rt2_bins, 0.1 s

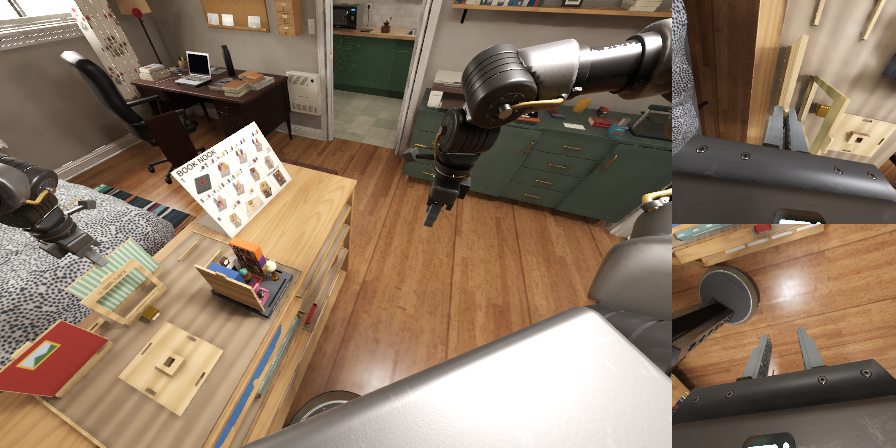R 421 -360 321, 0 0 -100, 76 -65 0, 37. L 656 477 182, 0 0 -100, -64 -76 0, 5. Base. Head -18 48. Camera 125 -25 718, 63 -21 -74, -31 -95 0

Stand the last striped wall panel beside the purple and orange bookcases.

0 128 128 128 128 128 128 170 128 128 132 128 128 128 254 128 128 128 128 128
